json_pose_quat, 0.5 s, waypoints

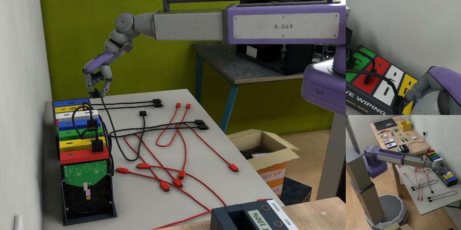R 526 -556 127, 3 13 -99, 93 -36 -2, 0, tips 17 36 121, 15 69 123, 7 32 70, -8 29 64, -17 31 56. Base. Camera 992 511 604, -52 -74 -43, -82 57 2
{"arm": {"position": [0.526, -0.556, 0.127], "rotation": [0.043, -0.822, -0.565, -0.049], "gripper": 0.000, "thumb": [0.017, 0.036, 0.121], "index": [0.015, 0.069, 0.123], "middle": [0.007, 0.032, 0.070], "ring": [-0.008, 0.029, 0.064], "little": [-0.017, 0.031, 0.056]}, "base": [0.000, 0.000, 0.000]}

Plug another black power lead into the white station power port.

{"arm": {"position": [0.439, -0.578, 0.085], "rotation": [-0.120, -0.830, -0.498, 0.220], "thumb": [0.021, 0.060, 0.108], "index": [0.019, 0.045, 0.117], "ring": [-0.008, 0.029, 0.063], "little": [-0.016, 0.031, 0.057]}}
